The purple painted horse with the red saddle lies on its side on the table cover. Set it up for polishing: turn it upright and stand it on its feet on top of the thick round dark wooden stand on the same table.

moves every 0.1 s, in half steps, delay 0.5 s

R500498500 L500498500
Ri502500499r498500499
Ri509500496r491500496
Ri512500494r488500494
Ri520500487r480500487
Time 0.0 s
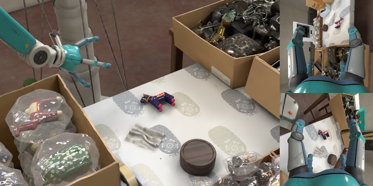C543 R461709506563557553575473440126t500427623i572500623m500572623r428500623e398614464 L532684612494544411412540526126t500573623i573500623m500427623r427500623e490690707

hold
Ri511500492r489500492
hold
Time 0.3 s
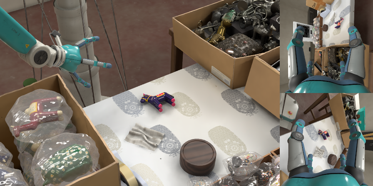C543 R461709505563557553575473440126t500427623i575500622m500572623r425500622e398614464 L532684612494544411412540526126t500573623i573500623m500427623r427500623e490690707

Ri502500498r498500498
Rt500501500m500499500
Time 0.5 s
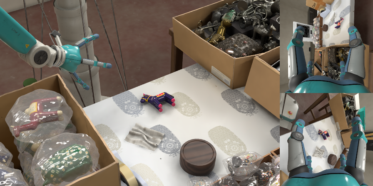C543 R461709505563557553575473440126t500427623i585500617m500572623r415500617e398614464 L532684612494544411412540526126t500573623i573500623m500427623r427500623e490690707

R507498510500506500500t500509500m500491500
R519500523500516500500t500512500i502500498m500488500r498500498
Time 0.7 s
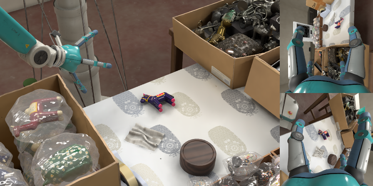C543 R461709505563557553575473440126t500427623i594500610m500572623r406500610e398614464 L532684612494544411412540526126t500573623i573500623m500427623r427500623e490690707

R526502528500518503500t500511500m500489500
R520504525500516503500t500508499m500490499
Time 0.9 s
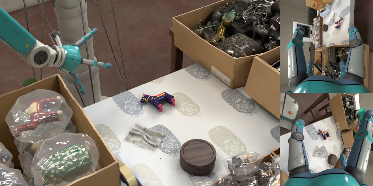C543 R461709505563557553575473440126t500427623i596500609m500572623r404500609e398614464 L532684612494544411412540526126t500573623i573500623m500427623r427500623e490690707

R518506521500514503500t500506500m500490500e448556510
R517506520500512503500t500505500m500489500e422578522
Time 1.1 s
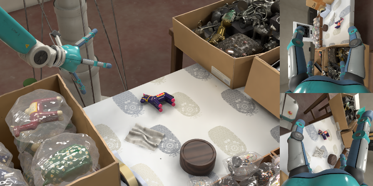C543 R462710506564557552574473439125t500430624i593500611m500569624r407500611e398614464 L532684612494544411412540526126t500573623i573500623m500427623r427500623e490690707

R516504523500510503500t500506500m500488500e403600541
R517502520500512503500t500507500m500489500e392628569
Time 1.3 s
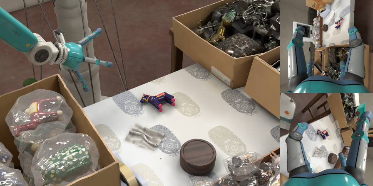C543 R465710509567558547570473434108t500439623i593500611m500561624r407500611e396618464 L532684612494544411412540526126t500573623i573500623m500427623r427500623e490690707

R515504517498512504500t500508500m500488500e408628581
R513504515498512504500t500508500m500488500 L498496501
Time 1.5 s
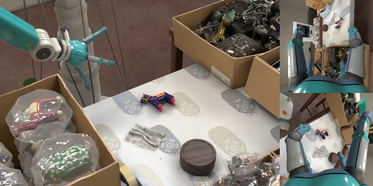C543 R467711511568559543567474430098t500443623i593500611m500555623r407500611e390624465 L532684612494544411412540526126t500573623i573500623m500427623r427500623e490690707

R526514523497518510500t500507500m500493500e479612570
R546530533495528516500t500508500m500494500e510644582
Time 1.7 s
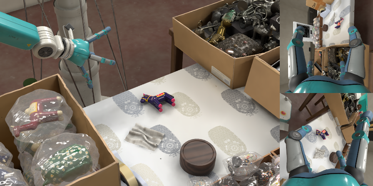C543 R469712514569559541564475428088t500447623i593500611m500548623r407500611e380634469 L532684612494544411412540526126t500573623i573500623m500427623r427500623e490690707

R559538544491536521500t500512500e545660596
R564538550486540528500t500504499m500492498e582658603
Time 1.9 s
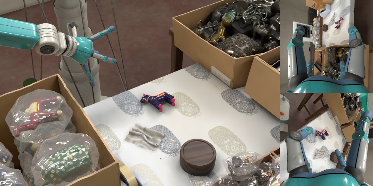C543 R470712515570561537561475425077t500451623i593500611m500542623r407500611e370648478 L532684612494544411412540526126t500573623i573500623m500427623r427500623e490690707

R566538551483538535500t500514496i501500499m500477492r499500500
R569546544481534539500t500504499i503500498m500496499r497500498
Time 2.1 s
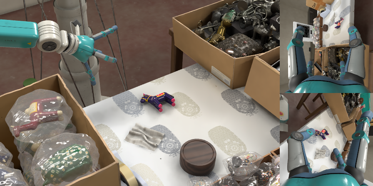C543 R473714517571563532557476421066t500456623i593500611m500535624r407500611e367660485 L532684612494544411412540526126t500573623i573500623m500427623r427500623e489690707

R570554535478526541500t500512497i501500499m500489496r499500499
R571560523473514542500t500497502i503500497m500512504r498500498
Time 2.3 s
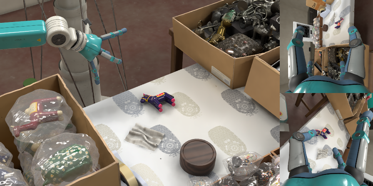C543 R479719522569569521548478415057t500462623i593500611m500533623r407500611e372677496 L532684612494544411412540526126t500573623i573500623m500427623r427500623e489690707

R570562508471502538500m500511503r498500498
R561556493471490531500
